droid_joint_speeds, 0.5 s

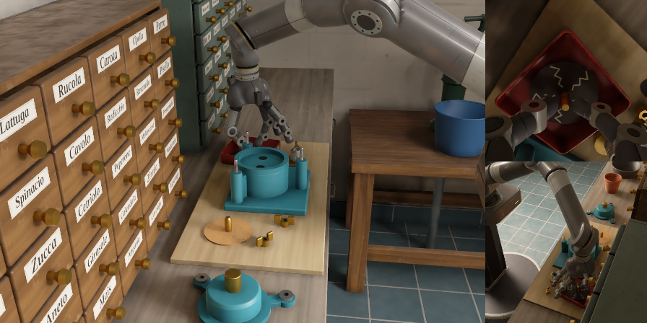R joints -5 55 -44 71 12 81 79, 687 -229 898, -4 -3 -100, -78 -63 5, 17, tips 0 -22 176, 30 96 176, 0 18 178, -30 96 176. Torso joints 707. Camera 394 1028 1453, 22 -88 -43, -97 -24 -2

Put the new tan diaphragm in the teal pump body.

[-0.09, -0.16, -0.06, -0.02, -0.16, 0.21, 0.03, 0.78, 0.000, -0.003, 0.000, 0.000, 0.041, -0.029, 0.000, 0.004, 0.000, 0.000, 0.042, -0.029, 0.000]
